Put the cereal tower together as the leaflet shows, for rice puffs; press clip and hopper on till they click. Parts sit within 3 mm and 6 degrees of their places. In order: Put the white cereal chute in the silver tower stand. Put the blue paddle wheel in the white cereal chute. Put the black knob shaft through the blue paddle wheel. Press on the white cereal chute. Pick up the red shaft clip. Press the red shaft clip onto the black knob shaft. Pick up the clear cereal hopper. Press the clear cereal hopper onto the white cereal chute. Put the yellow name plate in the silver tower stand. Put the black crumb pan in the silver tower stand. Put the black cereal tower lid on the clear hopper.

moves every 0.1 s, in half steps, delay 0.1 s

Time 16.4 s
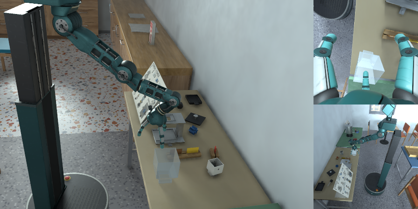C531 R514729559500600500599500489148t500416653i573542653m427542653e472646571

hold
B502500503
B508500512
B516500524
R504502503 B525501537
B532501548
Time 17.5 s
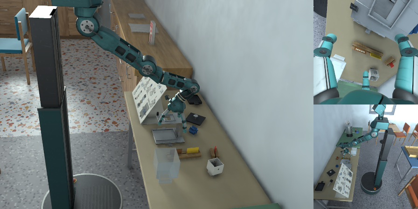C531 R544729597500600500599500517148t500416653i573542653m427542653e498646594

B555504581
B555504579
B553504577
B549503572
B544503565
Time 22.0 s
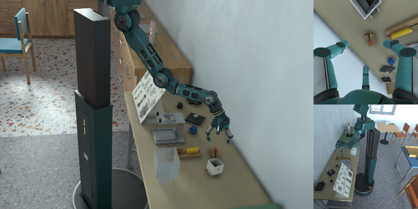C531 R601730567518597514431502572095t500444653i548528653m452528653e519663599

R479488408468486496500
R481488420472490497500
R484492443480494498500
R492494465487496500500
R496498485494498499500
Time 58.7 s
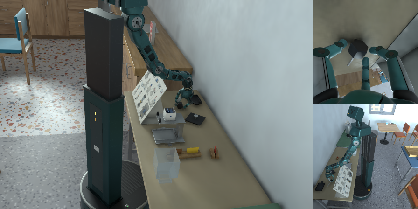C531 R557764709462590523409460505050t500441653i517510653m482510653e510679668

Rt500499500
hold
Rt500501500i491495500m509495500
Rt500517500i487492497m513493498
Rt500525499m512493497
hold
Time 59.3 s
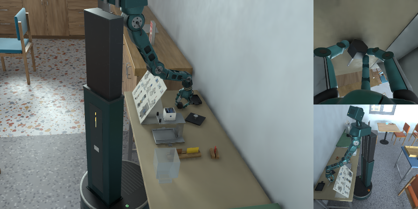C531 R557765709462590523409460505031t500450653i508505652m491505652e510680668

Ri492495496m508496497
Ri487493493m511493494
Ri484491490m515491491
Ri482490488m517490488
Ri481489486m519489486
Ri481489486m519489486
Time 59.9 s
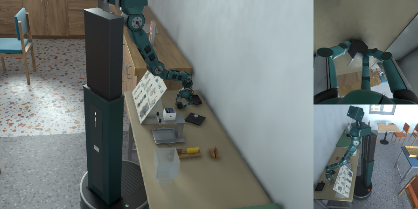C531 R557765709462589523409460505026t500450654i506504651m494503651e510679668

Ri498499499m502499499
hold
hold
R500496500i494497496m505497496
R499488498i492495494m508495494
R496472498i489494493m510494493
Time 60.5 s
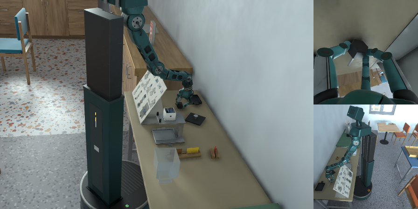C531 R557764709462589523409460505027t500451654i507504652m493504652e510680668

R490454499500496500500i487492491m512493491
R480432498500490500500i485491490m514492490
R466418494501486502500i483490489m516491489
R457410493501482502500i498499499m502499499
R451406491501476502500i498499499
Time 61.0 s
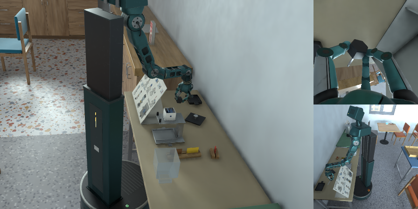C531 R553751709461590521408460500026t500450654i506504651m494503650e503684664

R446406490501474502500
R446406490502474503500i494497497m505497498
R447404492502476503500i491495495m508495496
R448404491501476502500i489493494m511494495
R446406490503476498500i486492492m513493493
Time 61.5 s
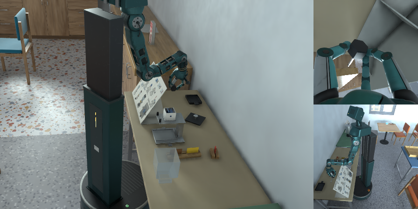C531 R540726706457589514410460480027t500451654i507504651m493504651e495687661

R444406491509476492500i484491490m515492491
R444406491517476486500i483490487m516491488
R442408492525476479500
R436420493530478485500i498499498m502499498
R429438497534476494500
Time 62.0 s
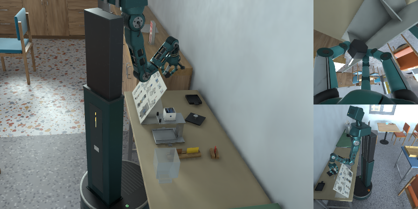C531 R527704704464592514413471460026t500450654i506503651m494503651e490688659

R423470499525472507500i497498498
R417502497511466512500i494496497m506497497
R413530490495460507500i491495495m508495495
R412548484482458501500i488493493m511494493
R412556479475454496500i486492491m513493491
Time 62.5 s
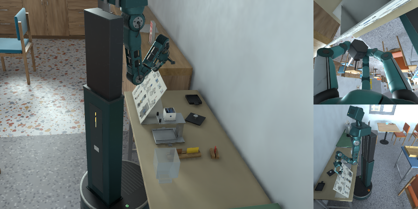C531 R507695702460589522426483436027t500451654i507504652m493504651e480690652

R414558476473452497500i484491489m515492490
R417562476474454499500i482490488m516491489
R421566479478458501500i497498498m502499499
R429564486485464502500i498499499
R440556488490470503500i497498498
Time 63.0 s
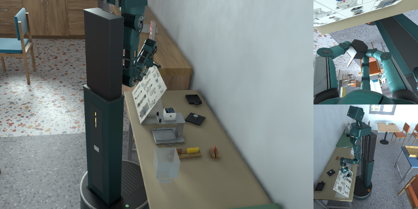C531 R483712695461590482459465416026t500450654i506504651m494504651e471690643

R457540493497480502500i494497496m505497497
R475524496501488502500i491495495m508495496
R488512500i489494493m511494494
Ri486492491m513493492
R500500500i484491489m514492490
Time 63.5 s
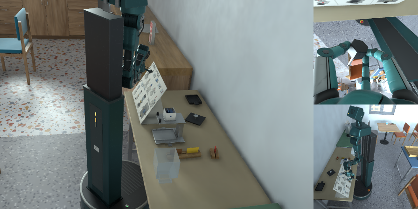C531 R473722693464589471475461411027t500451654i507504651m494504651e470690636

Ri483490488m516491489
Ri498499499m502499499
B494500500
Ri497498498m503498498 B485500500
Ri494496496m506497496 B473500499
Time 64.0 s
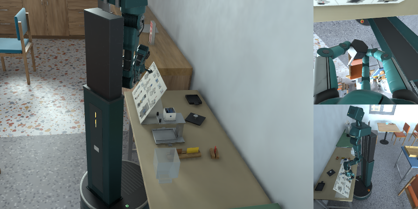C531 R473722693464589471475461411027t500451654i507504652m493504652e469689635

Ri491495495m508495495 B462500498
Ri489493493m511494493 B452500498
Ri486492491m513493491 B444500498
Ri484491489m514492490 B438500498
Ri483490488m516491488 B433500498
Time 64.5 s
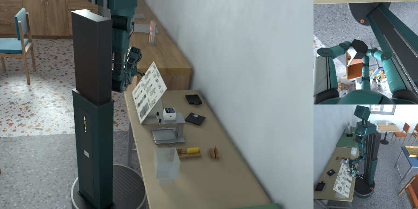C531 R458722677464589471475461411026t500450654i506504651m494504651e455690621

Ri498499499m502499499 B431500499
B430500499
Ri497498498 B432500500
Ri494497497m505497498 B435500500
Ri491495495m508495496 B440500500
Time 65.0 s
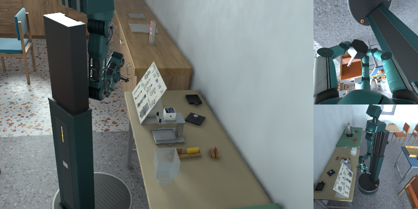C531 R436722654464589471474461411027t500451654i507504652m493504651e431689595

Ri489493493m511494494 B447500499
Ri486492491m513493492 B456500500
Ri484491489m514492490 B467500500
Ri483490487m516491488 B477500500
Ri498499499m502499499 B488500500
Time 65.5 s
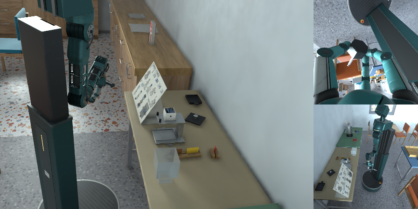C531 R416722632464589472474461411026t500450654i506504651m494504651e413689576

Ri498499499m502499499 B497500498
B501500491
Ri494497497m506497497 B501500481
Ri491495495m508495495 B500500471
Ri489493493m510494493 B500500462
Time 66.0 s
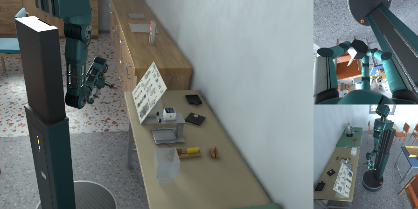C531 R416722630463589472472461412027t500451654i507504652m493504652e411689573

Ri486492491m513493491 B500500453
Ri485491489m514492489 B500500445
R503500500i483490487m516491488 B500500437
Ri497499499m502499499 B500500431
B500500426
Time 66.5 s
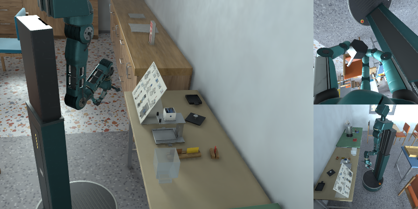C531 R425722627459589479459461418026t500450654i506503651m494503651e411689572

B500500422
Ri494497496m505497497 B500500418
Ri492495494m508495496 B500500416
R502500501i489494492m511494494 B499500415
Ri487492491m513493493 B499500414
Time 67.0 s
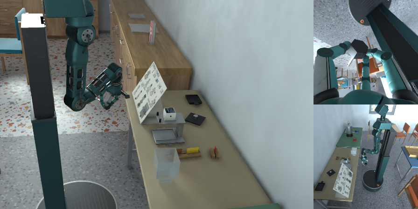C531 R441722617455589492436461434027t500451654i507504651m493504651e411689569

Ri485491489m514492491 B500500416
Ri483490488m516491489 B500500418
Ri498499499m503498498 B500500422
Ri498499499 B500500427
B500500432
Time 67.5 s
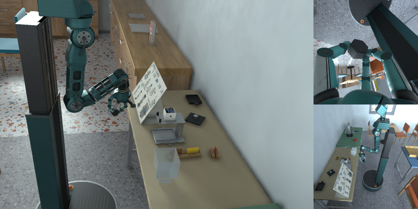C531 R452722605454589505420461454026t500450654i506504651m494503651e410690566

Ri494497497m506497496 B500500439
Ri491495495m508495494 B500500447
Ri488493494m510494493 B500500455
Ri486492492m512493491 B500500463
Ri484491490m514492490 B500500472
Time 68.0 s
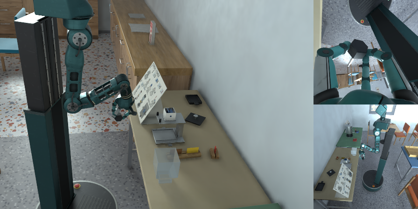C531 R458722592456589515412461473027t500451654i507504651m494504651e409690564

Ri483490488m512493492 B500500482
R500500502 B500500491
Ri498499498m502499499 B504500498
B513500500
Ri496498497m503498499 B526500500
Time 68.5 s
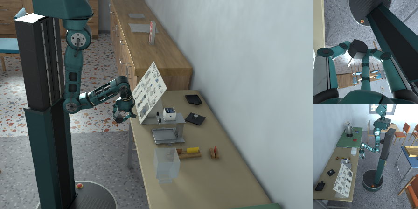C531 R460722588458589518410461480026t500450654i506504652m494504651e409690564

Ri493496495m506497497 B537500500
Ri490494494m509495496 B547500500
Ri488493492m511494494 B555500499
Ri486492491m513493492 B563500498
Ri484490490m514492490 B567500498
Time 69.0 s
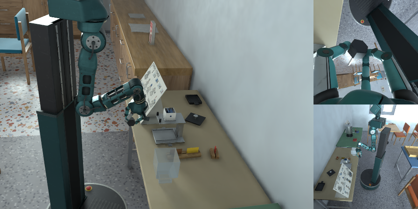C531 R480722583458589518410461480026t500451654i507504651m494504652e428690559

B569500498
Ri498499499m502499498 B568500498
R500500500 B566500497
Ri497498498m503498498 B561500497
Ri494496496m506497497 B555500498
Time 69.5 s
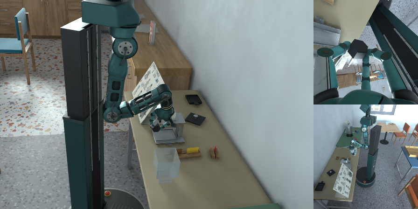C531 R514722573458589518410461481027t500451654i507504652m493504651e462690550

Ri491495494m509495495 B546500499
Ri489493492m511494494 B537500499
Ri487492491m513492492 B525500499
Ri485491490m515491491 B513500499
hold
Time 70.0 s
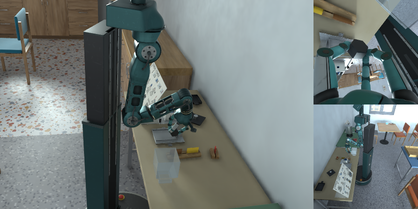C531 R536722567458589519410461481026t500450654i506504651m494504651e484690544

Ri498499499m503498498
Rm502499498
Ri497498498m503498497
Ri494496497m506496496
Ri491495495m509495494
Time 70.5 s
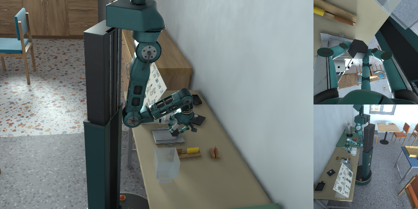C531 R536722567458589519410461481027t500451654i507504651m493504651e484689543

Ri488493493m511494492
R498498500i486492491m513492491
Ri485491490m515491490
hold
R502500502
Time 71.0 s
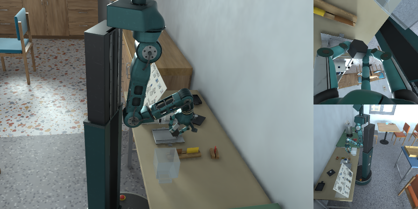C531 R536722567458589519410461481026t500450654i506504651m494503651e485690543

R502504510i498499499m502499499
R501506522498500500500
R502512540496498500500i497498498
R506516556494498500500i494496496m506497497
R509518564494500498500i491495495m508495496
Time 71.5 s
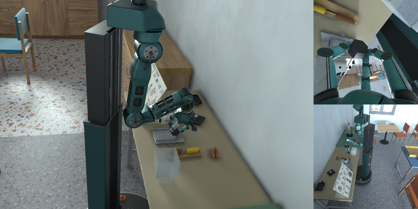C531 R536723571458589517410461481027t500451654i507504652m493504651e486690542

R509516562494500498500i489493493m511494494
R506512546i486492491m513493493
R503506528i485491489m515492491
R501502512500500500500i483490487m516491489
Ri498499499m503498498
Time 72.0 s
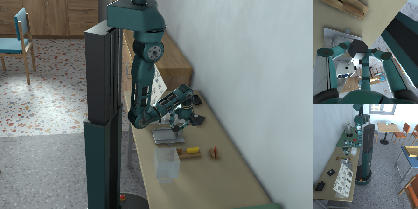C531 R538727584458590513410460483026t500450654i506504651m494503652e492690543

Ri498499499m502499498
Rm503498498
R500500500i494497497m506497496
R498500502502502502500i491495495m508495494
R498500504i489493493m511494493
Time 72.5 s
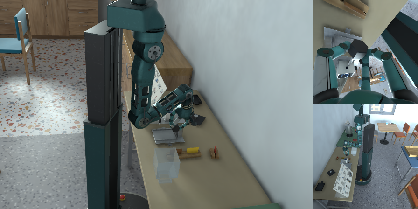C531 R538727585458590513410460483027t500451654i507504652m493504651e493690543

R498498508504502502500i487492491m513493491
R499498514504502502500i485491489m514492490
R497498518504502502500i483490488m516491489
R495500522i498499499m502499499
R495500528
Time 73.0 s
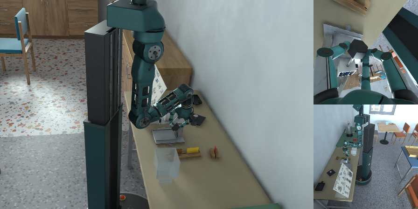C531 R537727588456589516410459483026t500450654i506503651m494503651e493690543

R493500532i497498499
R494498536i494497497m506497498
R494498538i491495495m508495496
R494498538i489493493m511494494
R494500536i487492491m513493492
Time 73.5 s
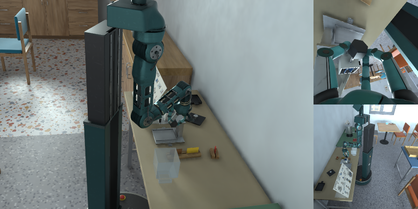C531 R536727596456589516410459483027t500451654i507504652m493504652e496690545

R493500534i485491489m514492490
R493500532i483490487m516491488
R493498530
R495498524i498499499m502499499
R497500516
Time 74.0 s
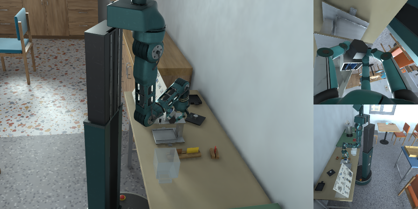C531 R534727604456589516410459483026t500450654i506503651m494503651e500690548

R498500508
Ri494497497m505497497
Ri491495495m508496495
Ri489493493m510494493
R500500502i486492492m512493492
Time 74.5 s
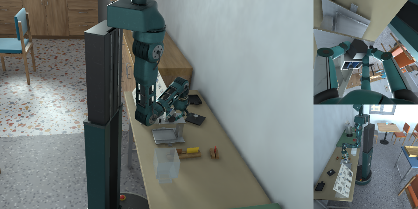C531 R534727607456589516410459483027t500451654i507504651m494504651e500690549

Rt500485499i500500496m499501497
Rt500470496i509505499m490506499
Rt500465493m491505499
Rt500487498i506504502m493504503
Rt500508502m491505506
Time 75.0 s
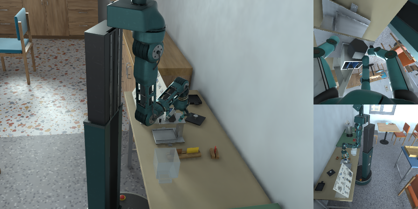C531 R534727607456588516410459483052t500423650i512507650m490506648e500690549

Rt500516504i500500502m493504506
Rt500512502m493504506
Rt500506501i499499500m492505505
Rm490506505
Rt500501500m488507504
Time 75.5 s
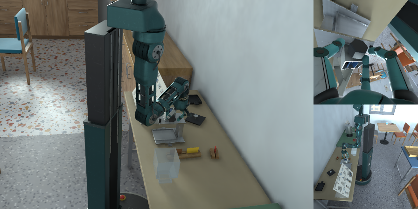C531 R534727607456588517410459483047t500435653i514508652m489507652e500690549

Rm487507504
Rm486508503
hold
R496504506m488507502
Rm490506503
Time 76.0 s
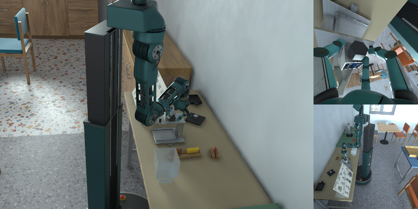C531 R534726607456588517410459483048t500436653i514508651m485509651e501690549

R496504504m492504504
R498498502m494503505
R502488500m498501504
R506474498m501500503
R512458493m505497499
